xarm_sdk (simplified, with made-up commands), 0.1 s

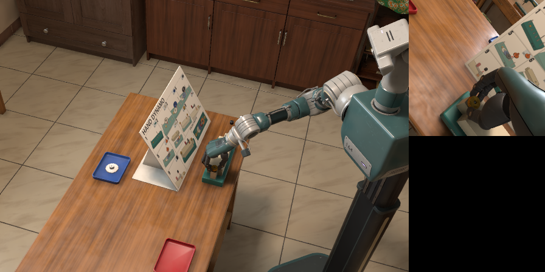R 384 -356 88, 0 -1 -100, 96 -29 0, 17, tips 16 31 124, 24 63 125, 6 63 125, -10 40 61, -21 40 55. Base. Camera 969 752 1481, -31 -64 -70, -92 38 6
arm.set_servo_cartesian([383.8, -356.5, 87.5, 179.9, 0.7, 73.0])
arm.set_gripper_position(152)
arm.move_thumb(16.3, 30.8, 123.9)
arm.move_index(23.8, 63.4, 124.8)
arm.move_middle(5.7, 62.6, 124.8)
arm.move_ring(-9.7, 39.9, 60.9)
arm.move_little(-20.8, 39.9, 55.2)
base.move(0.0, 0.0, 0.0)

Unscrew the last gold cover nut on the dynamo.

arm.set_servo_cartesian([384.1, -358.0, 88.0, 179.9, 0.6, 99.5])
arm.set_gripper_position(16)
arm.move_thumb(15.4, 45.7, 118.9)
arm.move_index(22.6, 55.4, 122.8)
arm.move_middle(5.7, 55.5, 121.6)
arm.move_ring(-9.8, 39.9, 58.8)
arm.move_little(-20.8, 39.9, 53.2)
base.move(0.0, -0.1, 0.0)
